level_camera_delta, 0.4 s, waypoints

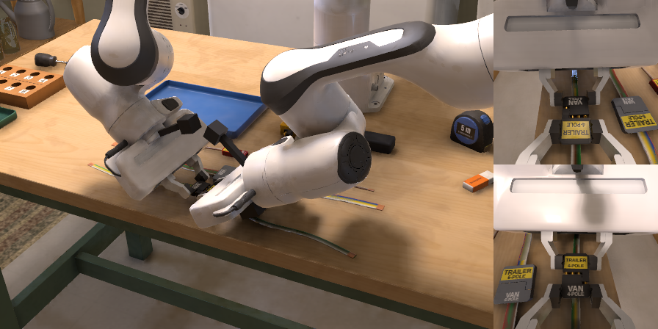R -116 598 906, 67 62 -40, -52 1 -85, 32. L -80 601 884, -73 49 48, 55 0 84, 32. Camera 637, -2 53 85, 100 4 0

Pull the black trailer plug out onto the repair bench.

R486499505501502502468 L506500492500502499490
